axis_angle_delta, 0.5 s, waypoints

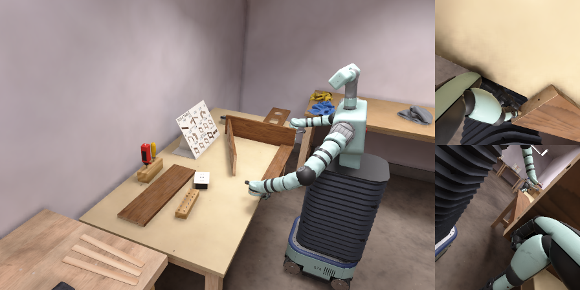R 368 -306 708, -12 28 -95, 7 96 27, 36, tips 13 -14 102, 17 35 53, 5 34 54. L 377 307 735, -10 -99 -6, 24 -8 97, 0, tips 11 -36 104, 18 -42 105, 3 -49 105. Base. Camera 89 1754 1787, 35 -81 -47, -91 -41 4

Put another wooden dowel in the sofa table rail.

right position: 0.1 -0.1 0.0; rotation: 0.85 0.52 0.04 0.1; gripper: 3.5; thumb: 0.0 0.0 0.0; index: 0.0 0.0 0.0; middle: 0.0 0.0 0.0
left position: 0.2 -0.5 0.0; rotation: -0.05 -0.38 -0.92 0.8; thumb: 0.2 -0.7 -0.3; index: -0.1 0.4 -0.2; middle: 0.1 0.4 -0.2
base: 0.0 0.0 0.0
